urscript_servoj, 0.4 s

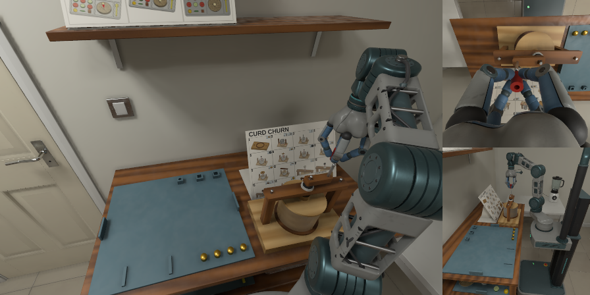R joints 64 -33 -3 83 0 99 -74, 392 -303 322, 1 0 -100, 73 68 0, 17, tips 0 -18 157, 19 0 157, 0 19 157, -17 0 158. Torso joints 584. Base. Head -13 38. Camera 24 143 709, 77 -18 -62, -23 -97 0
servoj([1.1083, -0.5684, -0.0523, 1.4506, 0.0059, 1.7357, -1.3002])
rq_move(228)
set_thumb([0.000, -0.018, 0.157])
set_index([0.019, 0.000, 0.157])
set_middle([0.000, 0.019, 0.157])
set_ring([-0.017, 0.000, 0.158])
set_torso([0.584])
set_base([0.000, 0.000, 0.0000])
set_head([-0.2285, 0.6638])

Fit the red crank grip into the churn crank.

servoj([1.1258, -0.5791, -0.0783, 1.5070, 0.0089, 1.7063, -1.3099])
rq_move(252)
set_thumb([0.000, -0.008, 0.152])
set_index([0.003, 0.000, 0.149])
set_middle([0.000, 0.002, 0.148])
set_ring([0.000, 0.000, 0.148])
set_base([0.000, 0.000, 0.0001])
set_head([-0.2258, 0.6626])
